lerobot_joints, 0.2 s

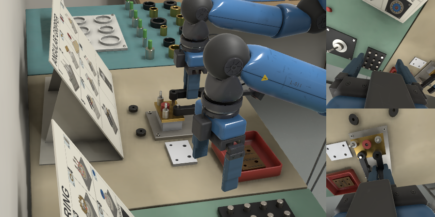R joints -4 5 99 0 -104 4, 464 -189 85, 0 0 -100, 1 -100 0, 19. L joints 0 18 95 0 -114 14, 534 217 163, 0 0 -100, 24 -97 0, 94. Torso joints 803. Base. Camera 819 961 770, -20 -83 -52, -98 22 4
{"right_j1.pos": -4.0, "right_j2.pos": 4.9, "right_j3.pos": 98.9, "right_j4.pos": -0.1, "right_j5.pos": -103.8, "right_j6.pos": 3.7, "right_grip.pos": 20, "left_j1.pos": 0.2, "left_j2.pos": 18.1, "left_j3.pos": 95.3, "left_j4.pos": 0.2, "left_j5.pos": -113.6, "left_j6.pos": 13.8, "left_grip.pos": 100, "t1.pos": 802.6, "forward.pos": 0.0, "left.pos": 0.0, "turn_left.pos": 0.0}

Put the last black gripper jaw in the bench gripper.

{"right_j1.pos": -4.0, "right_j2.pos": 4.7, "right_j3.pos": 97.0, "right_j4.pos": -0.2, "right_j5.pos": -101.8, "right_j6.pos": 3.7, "right_grip.pos": 0, "left_j1.pos": 0.2, "left_j2.pos": 18.2, "left_j3.pos": 95.3, "left_j4.pos": 0.2, "left_j5.pos": -113.6, "left_j6.pos": 13.8, "left_grip.pos": 100, "t1.pos": 802.6, "forward.pos": -0.1, "left.pos": 0.1, "turn_left.pos": 0.0}
